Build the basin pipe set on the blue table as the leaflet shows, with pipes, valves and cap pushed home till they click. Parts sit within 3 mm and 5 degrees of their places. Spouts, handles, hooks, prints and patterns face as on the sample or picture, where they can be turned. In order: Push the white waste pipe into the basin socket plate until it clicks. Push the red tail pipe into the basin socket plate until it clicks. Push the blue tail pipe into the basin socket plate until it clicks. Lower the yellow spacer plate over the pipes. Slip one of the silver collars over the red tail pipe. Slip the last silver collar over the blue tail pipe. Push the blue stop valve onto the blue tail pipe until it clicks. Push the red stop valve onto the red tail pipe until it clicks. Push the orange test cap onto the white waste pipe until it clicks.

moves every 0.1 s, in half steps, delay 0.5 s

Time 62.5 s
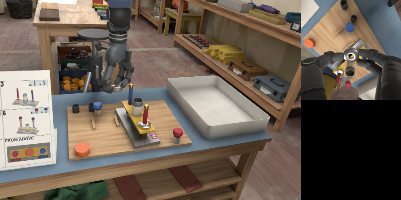C530 R483604455500600501544499590034t500471659i515527660m485527660e584473468

R503502500500500500500
R500496497e497496497
Re494498497
hold
hold
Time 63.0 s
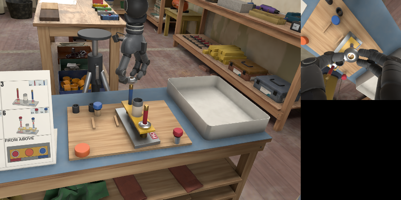C530 R493601461501600501550499587034t500471659i515527660m485527660e593472472

Rt500507497i500494498m500495499
hold
R500498497
R499506499499500501500
R497514500497500503500
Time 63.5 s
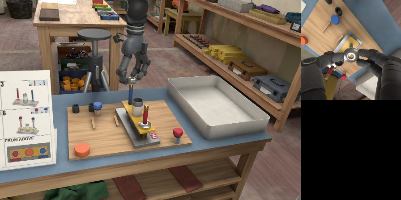C530 R493601462501600501550499587034t500471659i515527660m485527660e593471472

R499518501497500503500
R500516500
R500514497
R499512496
R500506497
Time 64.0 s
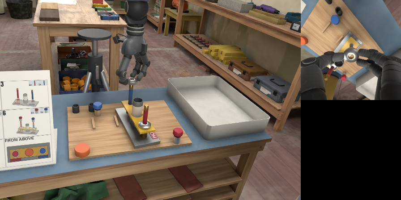C530 R493603462500600499550501587034t500471659i515528660m485527661e594472473

hold
hold
hold
R500516497
R500534497
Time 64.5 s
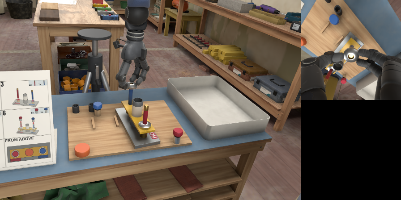C530 R493607462499600499550501587034t500471659i515528660m485527661e594475473

R500548497
R499548499
R500550497
R500546497
R500536497
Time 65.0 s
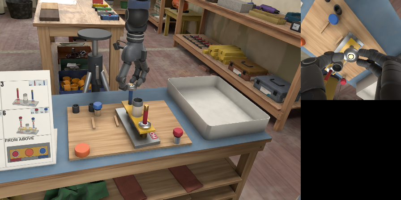C530 R493611462499600499550501587034t500471659i515528660m485527661e593478474

R500522497
R500514497
R500512497
R501506499
hold
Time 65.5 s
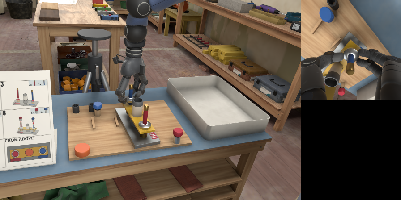C530 R493624462499600499550502587034t500471659i515527660m485527661e590486474

hold
hold
R500500497t500503499i500497499m500498499
R500498497t500501500i500499500m500499500
Rt500498500i500502500m500502500
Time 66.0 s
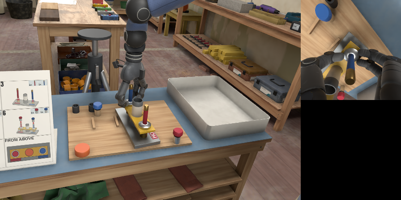C530 R493626462499600499550502587034t500471659i515528660m485527660e590487474

Rt500497500i500503500m500503500
Rt500495500i500505500m500505500
Rt500495500i500505500m500507500
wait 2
R500484497
R500466497
R499442499
R500426497t500503500i500497500m500497500
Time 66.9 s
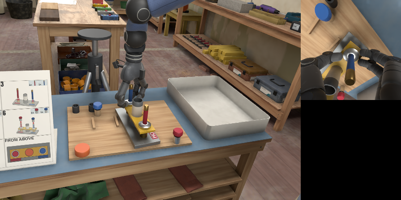C530 R493626462499600499550502587045t500466659i515533660m485532661e590487474

R497416497t500501500i500498499m500499499
R493422496500500500500t500502500i500498500m500497500e504454490
R470438496503500506500t500501500
R446462491507500510500i500499500m500498500
R424492488513502516500t500501500
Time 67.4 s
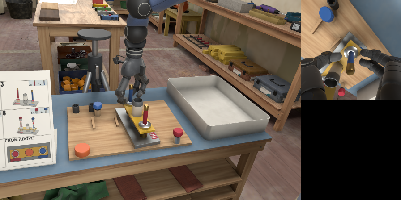C530 R493618462499600499550501587047t500465659i515534660m485535661e592481474

R411514487517502523500
R410534488518502527500
R418548488518502527500
R434558490517502526500
R449564491515500521500
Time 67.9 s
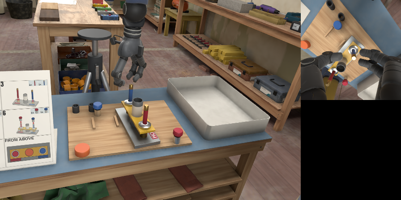C530 R485603461494600502550501587042t500467659i515531660m485531660e590474471

R469556494510500516500
R486540497
R497520497
hold
R500498497501500501500
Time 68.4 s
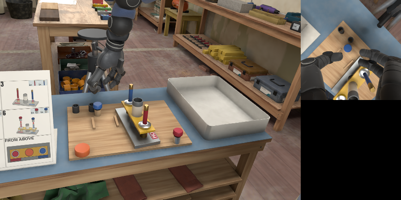C530 R464614459474595517551499586041t500467659i515531660m485531660e581485469

hold
hold
R500516497
R501534496
R501542496e490530499
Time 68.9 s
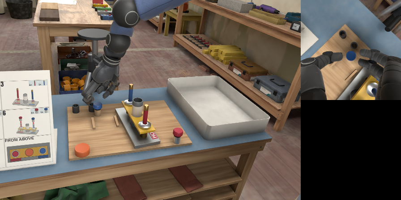C530 R460622459469593519551499586041t500467659i515531660m485531660e580489470

R501538499t500504500i500496500m500496500e489526497
R500530500t500505500i500495500m500495500
R500522497i500495500m500495500
R500510497t500503500i500495500m500495500
Rt500502500i500495500m500495500
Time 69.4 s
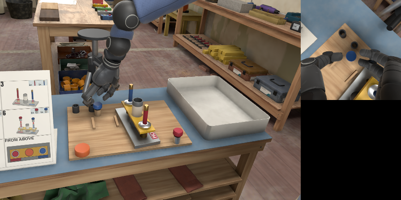C530 R460627458469593519551499586041t500467659i515531660m485531660e579493469

Rt500503500i500495500m500495500
Rt500498500i500495500m500499500
Rt500502499i500498499m500498499
Rt500508495i500494496m500493496
Rt500512494i500493496m500491496
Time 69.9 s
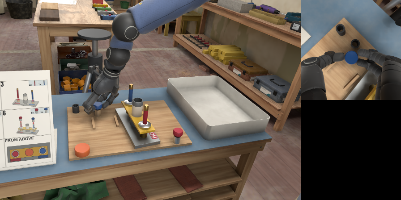C530 R460633459469593519551499586030t500473659i515525660m485525660e578496469

hold
Rt500511496i500492497m500491497
Ri500491497m500490497
R500494497t500511496m500490496
R500482497i500490496
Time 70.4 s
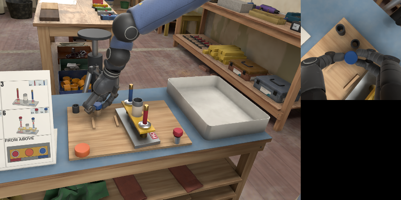C530 R460633459469593519551499586025t500474657i515521659m485522659e578496469

R503464497t500512495m500489495
R510440499500502500500
R518420499t500513494i500489495m500488495
R530408502500504497500t500514493i500488495m500487494
R544410504500506494500t500515493m500486494
